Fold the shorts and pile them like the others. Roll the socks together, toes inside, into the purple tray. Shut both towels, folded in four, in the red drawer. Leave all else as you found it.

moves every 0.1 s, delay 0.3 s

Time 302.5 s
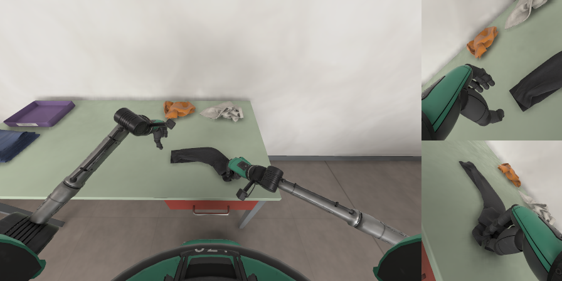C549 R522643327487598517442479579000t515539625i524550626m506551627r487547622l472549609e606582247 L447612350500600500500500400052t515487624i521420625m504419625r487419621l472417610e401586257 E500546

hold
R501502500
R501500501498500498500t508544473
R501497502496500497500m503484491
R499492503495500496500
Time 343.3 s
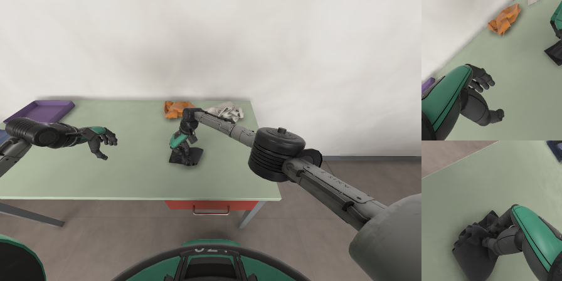C549 R468635350519598503403519483002t518535626i522552626m504551626r487547622l472549609e533561295 L403604332500600500500500400052t515487624i521420625m504419625r487419621l472417610e380569227 E500546

R501503500500500502500
R501501500
hold
R500500500
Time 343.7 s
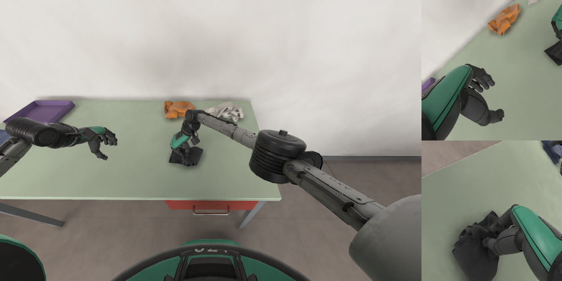C549 R468637350514599503403515483002t518535626i522552626m504551626r487547622l472549609e534562294 L403604332500600500500500400052t515487624i521420625m504419625r487419621l472417610e380569227 E500546

hold
hold
R500500500500500501500t504549472
R499500499499500503500t502542479i497477489m500490494r500505501l499504501
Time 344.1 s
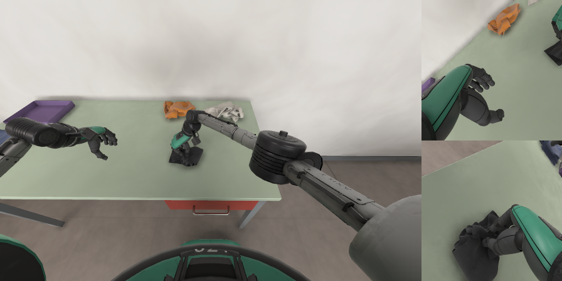C549 R468637350514599503402514483002t518535626i522552626m504551626r487547622l472549609e534563294 L403604332500600500500500400052t515487624i521420625m504419625r487419621l472417610e380569227 E500546

R499500499499500506500t499514494i500504500m499510499r499519502l496517504
R499499500499500507500t497482499i500528501m500528501r499534501l499534502e508501502
R498499500499500506500t498469499i499530499m501529499r500530499l501531499
R498499500499500504500t498464499i499524497m502521498r502517498l502519497
R497500499499500504500t499482499i499513498m501513499r501510498l503510497
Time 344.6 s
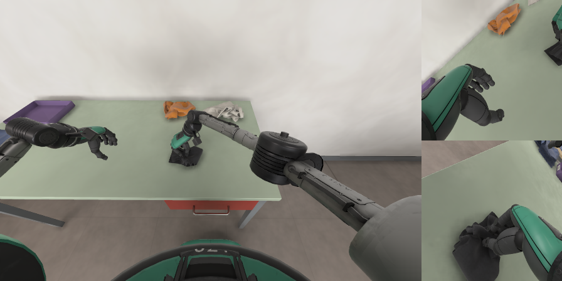C549 R467637350509600502402510483003t517536625i522555627m502554626r487554623l470555611e535564294 L403604332500600500500500400052t515487624i521420625m504419625r487419621l472417610e380569227 E500546

R497499499499500504500t500496499i500505499l502505498
R498499499t500502500
R498499500500500502500
R497499500500500502500
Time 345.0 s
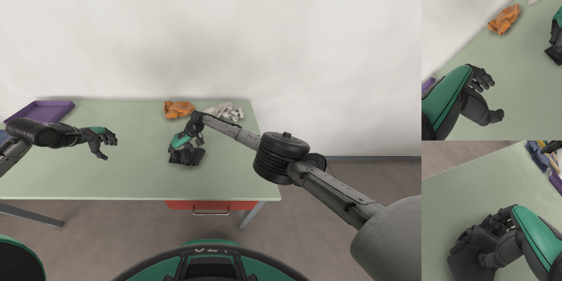C549 R466637350502600500402502483066t515504624i521586625m504584625r488584622l472585610e537564294 L403604332500600500500500400052t515487624i521420625m504419625r487419621l472417610e380569227 E500546

R497500499500500502500e500498501
R497500499500500502500e500497502
R498499500500500502500
R497499499
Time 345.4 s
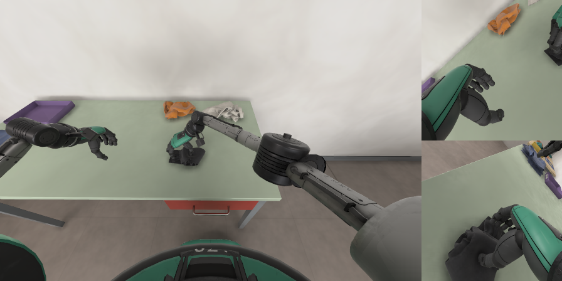C549 R465637350499600500401499483067t515506624i521588625m504588626r487588621l473586610e536564294 L403604332500600500500500400052t515487624i521420625m504419625r487419621l472417610e380569227 E500546

R497499499499500501500
R497500499499500501500
R497500500500500501500
R497499499500500501500
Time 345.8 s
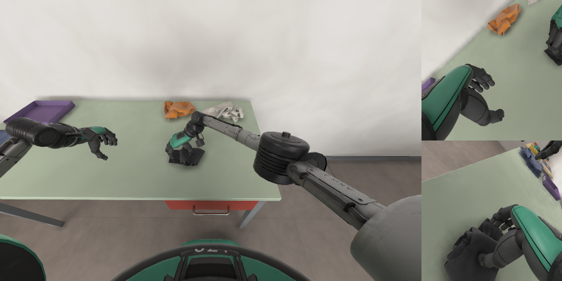C549 R463637350496600500402496483067t515506624i521588625m504588626r487588621l473586610e536564294 L403604332500600500500500400052t515487624i521420625m504419625r487419621l472417610e380569227 E500546

R497499499500500501500
R497499499500500501500
R497500500500500501500
R497499500
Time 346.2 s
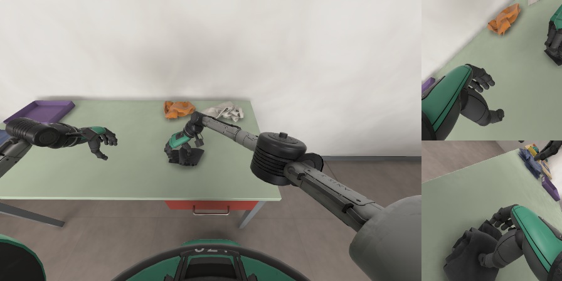C549 R462637349495600499402495483067t515506624i521588625m504588626r487588621l473586610e535564294 L403604332500600500500500400052t515487624i521420625m504419625r487419621l472417610e380569227 E500546

R497499499500500501500
R497499499
R497500499
hold
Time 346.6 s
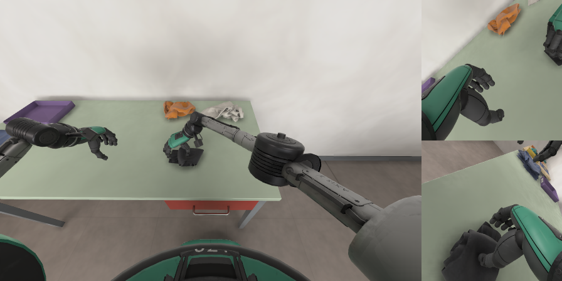C549 R461637349494600499402494483067t515506624i521588625m504588626r487588621l473586610e533564293 L403604332500600500500500400052t515487624i521420625m504419625r487419621l472417610e380569227 E500546

R498499500
hold
hold
hold
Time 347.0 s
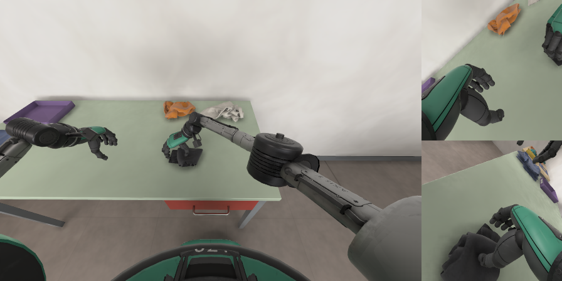C549 R459637349493600499402493483067t515506624i521588625m504588626r487588621l473586610e533564293 L403604332500600500500500400052t515487624i521420625m504419625r487419621l472417610e380569227 E500546

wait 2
R500496500
R500491500
R500485499
R500482499
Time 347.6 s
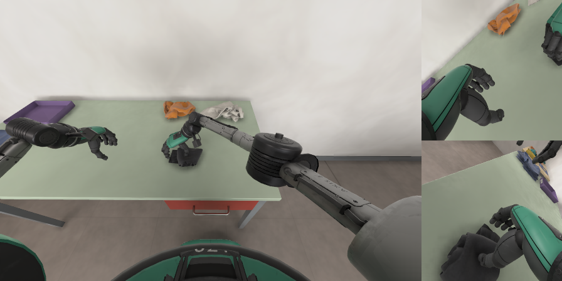C549 R459636349493600499402493483067t515506624i521588625m504588626r487588621l473586610e532563293 L403604332500600500500500400052t515487624i521420625m504419625r487419621l472417610e380569227 E500546

R502483500500502501500
R503485500499503502500
R507487500499505504500
R510488501499506505500
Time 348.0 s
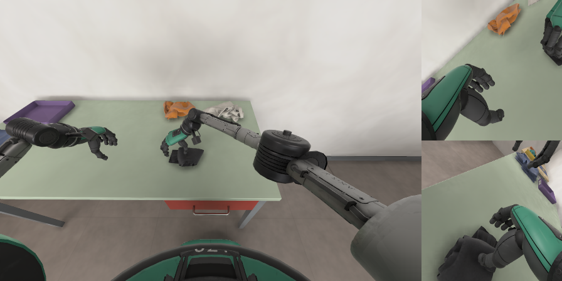C549 R459631349493600499402493483067t515506624i521588625m504588626r487588621l473586610e537563295 L403604332500600500500500400052t515487624i521420625m504419625r487419621l472417610e380569227 E500546

R515489503499506506500
R518490503499505506500e531502501
R522492504500506505500e533502499
R525494505500506505500e532503497
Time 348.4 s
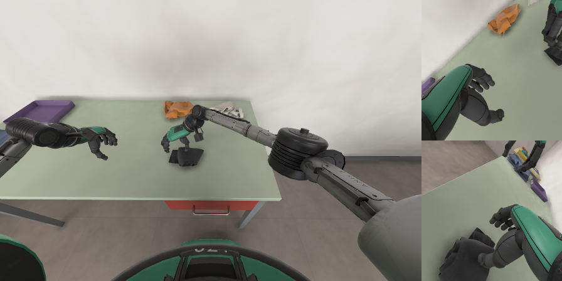C549 R462625349488599499401488490067t515506624i521588625m504588626r487588621l473586610e548563297 L403604332500600500500500400052t515487624i521420625m504419625r487419621l472417610e380569227 E500546

R525495505499505505500
R524497504499504505500
R519498503499504504500
R514500503500503502500
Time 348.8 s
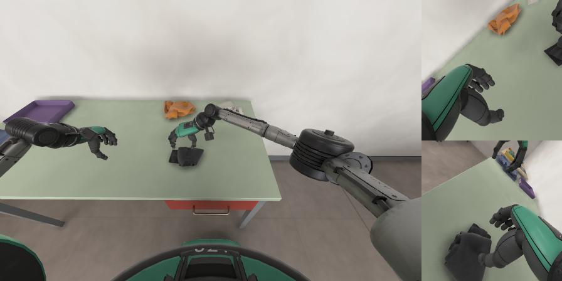C549 R469622351482598500402482497067t515506624i521588625m504588626r487588621l473586610e561564296 L403604332500600500500500400052t515487624i521420625m504419625r487419621l472417610e380569227 E500546

R507499502500501501500
hold
hold
hold
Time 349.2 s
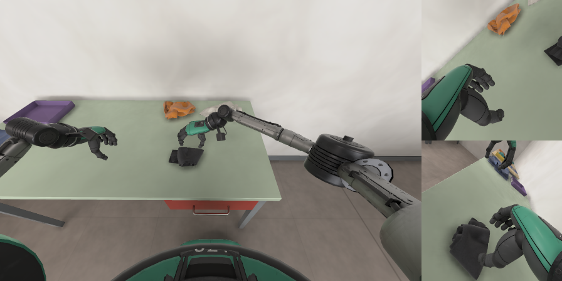C549 R478621353475597501403475504067t515506624i521588625m504588626r487588621l473586610e569566294 L403604332500600500500500400052t515487624i521420625m504419625r487419621l472417610e379569227 E500546

R501500500
R503500500500501500500 B500501502
R506500500 B501502504
R508500499500501500500 B501502506
R510500499500502500500 B501503508
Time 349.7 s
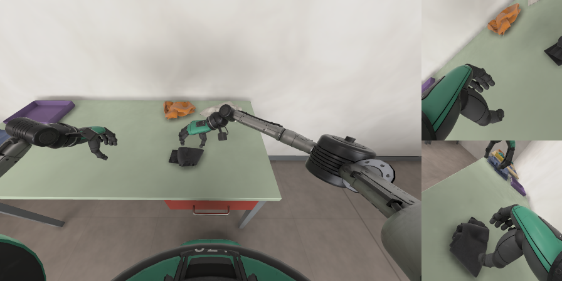C549 R479621353475597501403475504067t515506624i521588625m504588626r487588621l473586610e570566294 L403604332500600500500500400052t515487624i521420625m504419625r487419621l472417610e380569227 E500546

R513500499500502500500 B501504510
R516500499500502500500 B502505512
R518500499500503500500 B502505514
R520500499500503500500 B503506515
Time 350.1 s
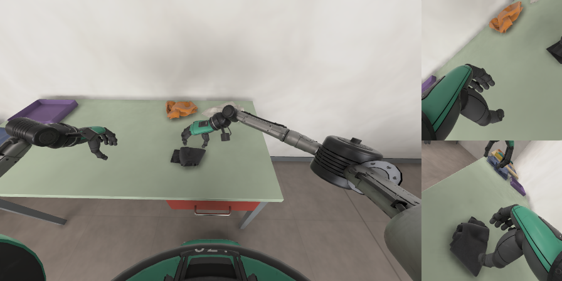C549 R482621353475597502403475506067t515506624i521588625m504588626r487588621l473586610e573566293 L403604332500600500500500400052t515487624i521420625m504419625r487419621l472417610e380569227 E500546

R522500498500503500500e520496494 B503507517
R524500498499504500500 B503508519
R525500497499504500500 B503508520
R527499496500504500500 B503509521
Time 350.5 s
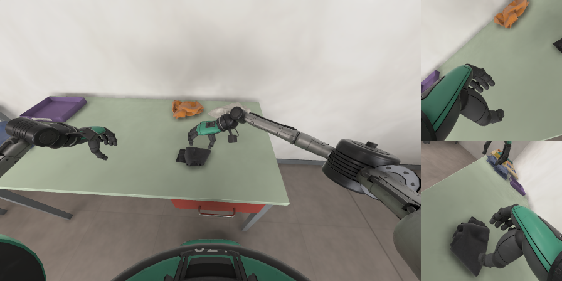C549 R488621352475597503404475509067t515506624i521588625m504588626r487588621l473586610e579567291 L403604332500600500500500400052t515487624i521420625m504419625r487419621l472417610e379569227 E500546

R529500495500504500500 B503509522
R530500495500504500500 B504510523
R530499495500505500500 B504510524
R530500495499505500500 B504510525
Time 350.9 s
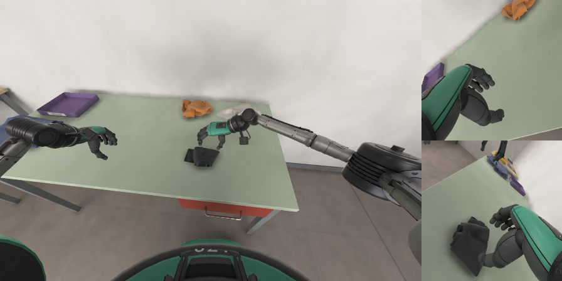C549 R500621351475597504404475515067t515506624i521588625m504588626r487588621l473586610e589565286 L403604332500600500500500400052t515487624i521420625m504419625r487419621l472417610e380569227 E500546

R531500493499505500500 B504510525
R532500492500505500500e522492483 B504510525
R532500492500505500500 B503510525
R531499492500504500500 B504510525
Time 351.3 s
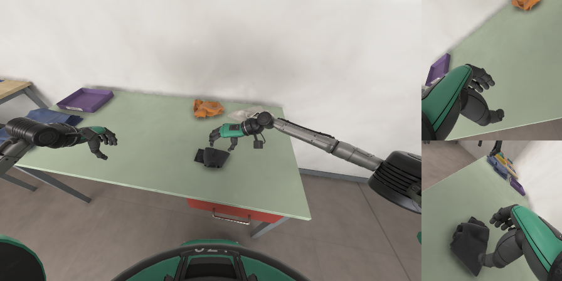C549 R511621349475597506406475521067t515506624i521588625m504588626r487588621l473586610e598564280 L403604332500600500500500400052t515487624i521420625m504419625r487419621l472417610e379569226 E500546

R530500491499504500500 B504511524
R529500491499505500500 B504510524
R528500491500505500500 B503510524
R527500490500504500500 B504509523
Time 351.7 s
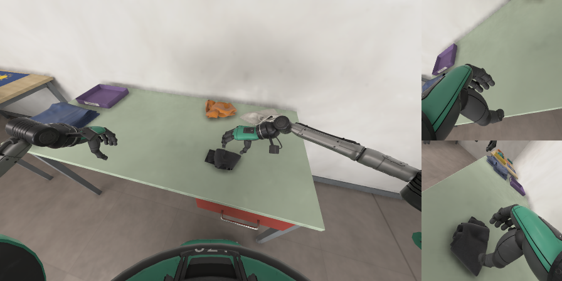C549 R524621346476597508407474528067t515506624i521588625m504588626r487588621l473586610e607561273 L403604332500600500500500400052t515487624i521420625m504419625r487419621l472417610e379569226 E500546

R526501490500504500500 B503509521
R525500491500504500500 B503508520
R524500491500504500500 B503508519
R521499491499503500500 B503507518
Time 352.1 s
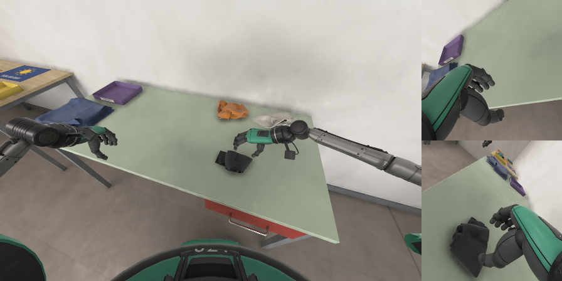C549 R538621342476597509410474534067t515506624i521588625m504588626r487588621l473586610e614559263 L403604332500600500500500400052t515487624i521420625m504419625r487419621l472417610e380569227 E500546

R519500492499503500500 B502507516
R517500493500503500500 B502506515
R514500493 B502505513
R512500494500502500500 B502504511
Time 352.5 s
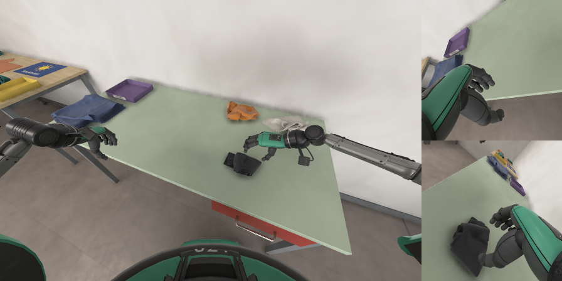C549 R548621338477597511412474540067t515506624i521588625m504588626r487588621l473586610e619555256 L403604332500600500500500400052t515487624i521420625m504419625r487419621l472417610e380569227 E500546

R511500495 B502504509
R508500497500501500500 B501503507
R505500498500501500500 B501502505
R503500498
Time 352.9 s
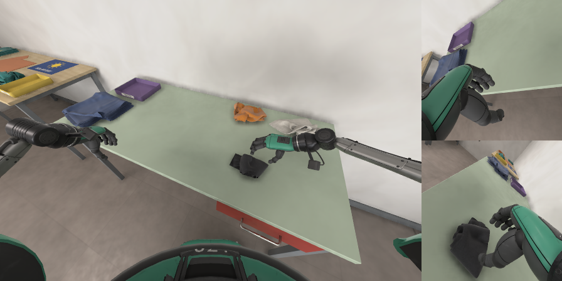C549 R554621335477597511413475543067t515506624i521588625m504588626r487588621l473586610e622552251 L403604332500600500500500400052t515487624i521420625m504419625r487419621l472417610e380569227 E500546

hold
hold
hold
hold
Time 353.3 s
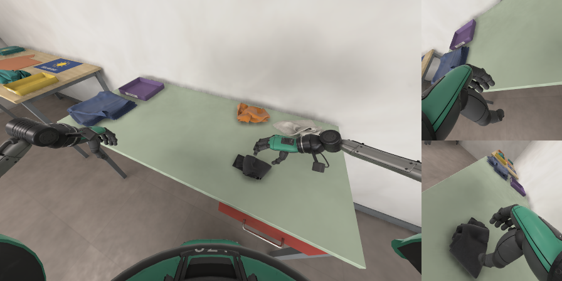C549 R557621334477597512414474544067t515506624i521588625m504588626r487588621l473586610e623551250 L403604332500600500500500400052t515487624i521420625m504419625r487419621l472417610e380569227 E500546

R502501498501503501500
R504504495502506502500
R507509492502510504500
R507513492503512505500
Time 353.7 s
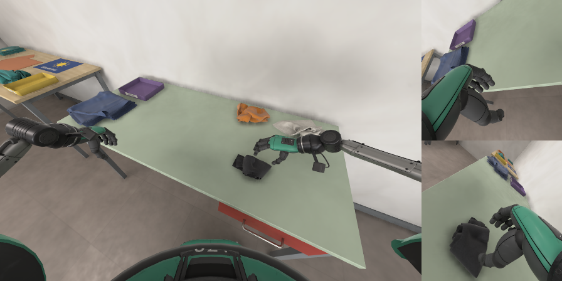C549 R557621334477597512414474544067t515506624i521588625m504588626r487588621l473586610e622551250 L403604332500600500500500400052t515487624i521420625m504419625r487419621l472417610e380569227 E500546

R506516493504513506500
R504519495504512505500
R502522498503508504500
R500522500502504503500
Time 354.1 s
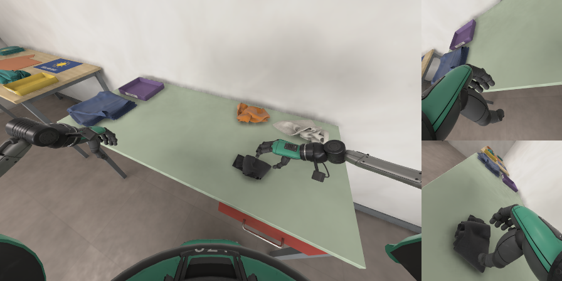C549 R559624332474595518422469553067t515506624i521588625m504588626r487588621l473586610e624550245 L403604332500600500500500400052t515487624i521420625m504419625r487419621l472417610e380569227 E500546

R499519501502501502500e494522495
R499515501502500502500
R500509500
hold
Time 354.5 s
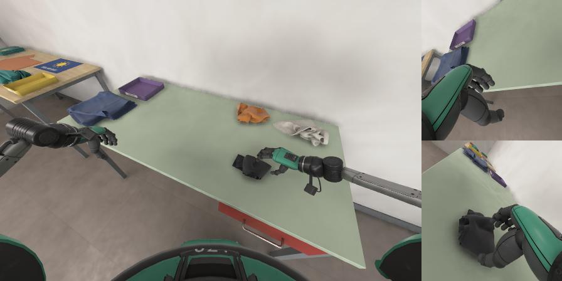C549 R560633331471592525431461561067t515506624i521588625m504588626r487588621l473586610e623554242 L403604332500600500500500400052t515487624i521420625m504419625r487419621l472417610e380569227 E500546

hold
hold
hold
hold
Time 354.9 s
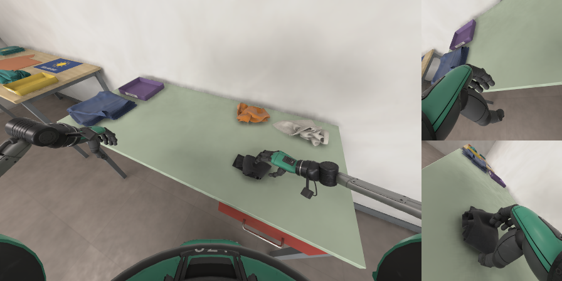C549 R559637331469591527431459560067t515506624i521588625m504588626r487588621l473586610e621560240 L403604332500600500500500400052t515487624i521420625m504419625r487419621l472417610e380569227 E500546

R499499501
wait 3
R500502500
R499504500499500499500
R499505501
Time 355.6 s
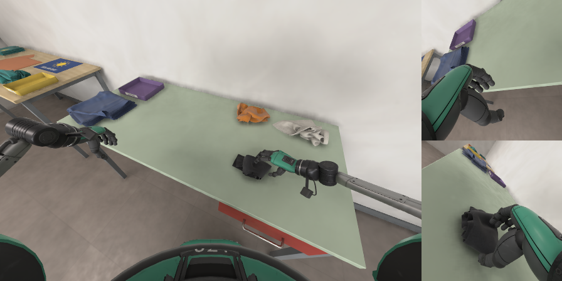C549 R559637331469591527431459560067t515506624i521588625m504588626r487588621l473586610e622560241 L403604332500600500500500400052t515487624i521420625m504419625r487419621l472417610e380569227 E500546

R499505501499500498500e498505501
R499506501
R499505500499500499500
R500503500
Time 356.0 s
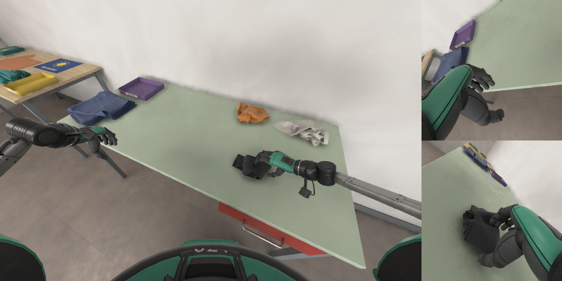C549 R559638332470592526431460561067t515506624i521588625m504588626r487588621l473586610e621560241 L403604332500600500500500400052t515487624i521420625m504419625r487419621l472417610e380569227 E500546

hold
hold
R499502501t501504500i500496500m500497499r500497500l499502499
Rt500507500i500494500m500495499r500495500l499500499
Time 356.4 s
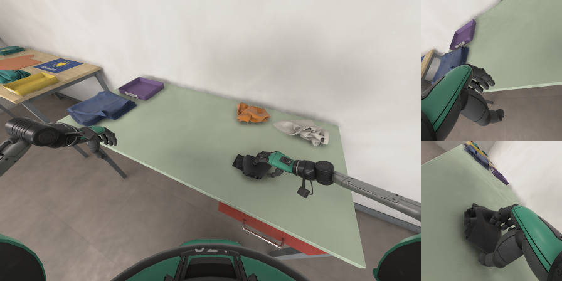C549 R559640332472593525430462561066t515507624i521588625m504588626r487588621l473586610e621562242 L403604332500600500500500400052t515487624i521420625m504419625r487419621l472417610e380569227 E500546

R498502501501500501500i500494501m500495500r500495500l499500499
R498501501t500505500i500495500m500495500r500495500l499501499
R499501501501500501500t500504500i500495500m500495500r500495500l499503498
R499501502501500501500t500504501i500495500m500495500r500495500l499503498
R498501501501500502500i500495500m500495500r500495500l499508498
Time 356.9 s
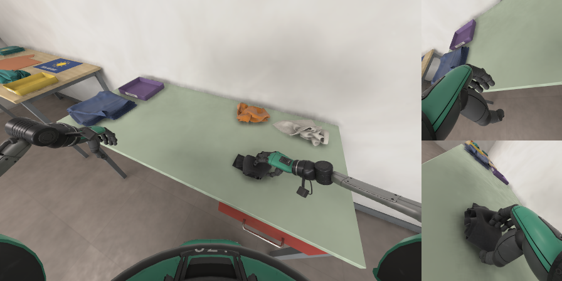C549 R558640332471593525430462561055t515513624i521582625m504584625r487584621l473583611e620562242 L403604332500600500500500400052t515487624i521420625m504419625r487419621l472417610e380569227 E500546

R498501501t500503500i500495500m500495500r500495500
R499501501501500501500t500504500i500495500m500495500r500495500
R499501501502500501500t500504500i500495500m500495500r500495500
R499501501502500502500t500504500i500495500m500495500r500495500
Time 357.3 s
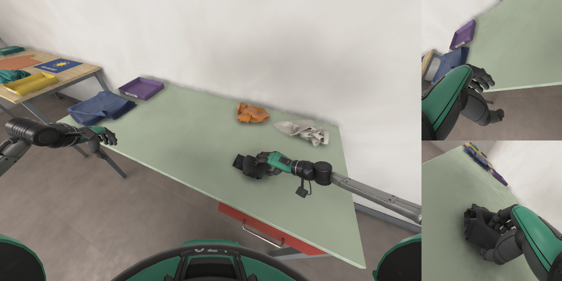C549 R558640333470592526431461561045t515517624i521577625m504578625r487578621l473583611e620564241 L403604332500600500500500400052t515487624i521420625m504419625r487419621l472417610e380569227 E500546

R499500501t500504500i500494500m500495500r500495500e496509495
R499500501501500502500i500494500m500495500r500495500e495509495
R499501501502500502500t500504500i500494500m500495500r500495500
R498501502502500502500t500504500i500494500m500495500r500495500
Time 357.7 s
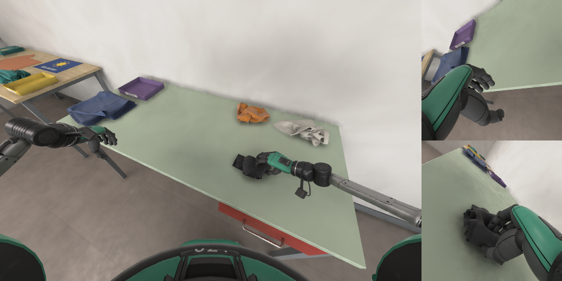C549 R557641333468591528432458560033t515522624i521570626m504571625r487571621l472590609e619566240 L403604332500600500500500400052t515487624i521420625m504419625r487419621l472417610e380569227 E500546

R499501501502500502500t500504500i500493500m500495500r500495500
R499500501502500502500t500504500i500493499m499495500r500495500e495510494
R499501501502500502500t500505500i500492499m499495500r500495500e494512493
R499501501503500503500t500505500i500493499m500495500r500495500
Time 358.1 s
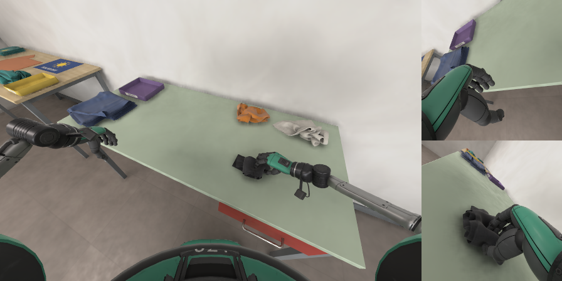C549 R557641334466589530433455559023t515526624i521564626m505565625r487565621l472590609e617570239 L403604332500600500500500400052t515487624i521420625m504419625r487419621l472417610e380569227 E500546

R499501501503500503500t500505500i500494500m500495500r500495500
R499501501503500504500t500506499i500493499m500494499r500495500e491514493
R499501501503500504500t500507499i500492498m500494499r500495500
R499502501504500505500t500503499i500491498m500494499r500495500e487517491
